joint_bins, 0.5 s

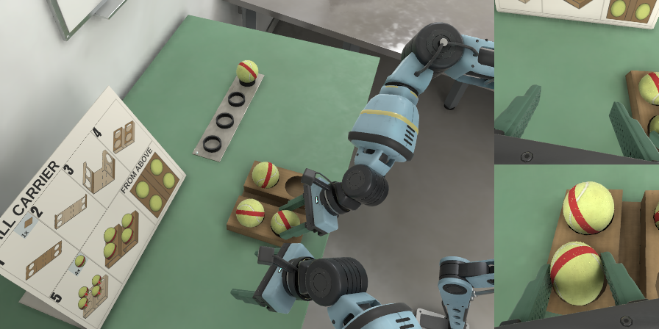R joints 132 2 -120 88 -130 53 95, 625 64 44, 69 18 -71, 25 -97 0, 55. L joints 129 51 -101 103 -120 50 49, 662 239 131, 69 -17 -71, -26 -97 -2, 79. Torso joints 351. Base. Camera 581 549 904, 16 -58 -80, -97 -26 -1

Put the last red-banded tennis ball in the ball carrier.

128 128 128 128 128 128 128 185 128 128 128 128 128 128 128 183 128 128 128 128
